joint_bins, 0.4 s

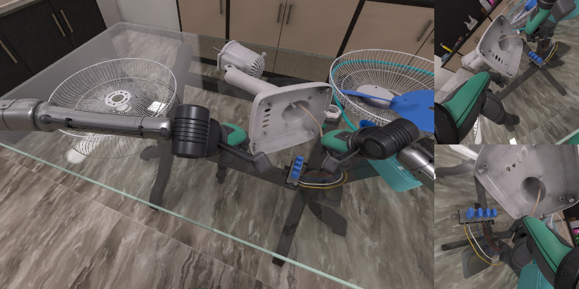R joints 34 44 -41 103 35 -66 5, 523 -204 35, 2 -24 -97, 85 51 -10, 5, tips 17 32 106, 18 62 108, 7 43 74, -10 40 66, -21 39 60. L joints 82 48 -95 129 38 -69 72, 416 52 119, 0 0 -100, -95 33 0, 80, tips 15 1 124, 23 -94 125, 6 -95 125, -10 -40 66, -21 -39 60. Torso joints 255. Camera 127 17 542, 62 14 -77, 20 -98 -2

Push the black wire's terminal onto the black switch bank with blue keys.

135 109 104 126 72 101 145 15 128 128 128 128 128 128 128 128 128 128 128 128 128 128 128 127 129 129 129 127 127 128 213 128 128 128 128 128 128 128 128 128 128 128 128 128 128 128 128
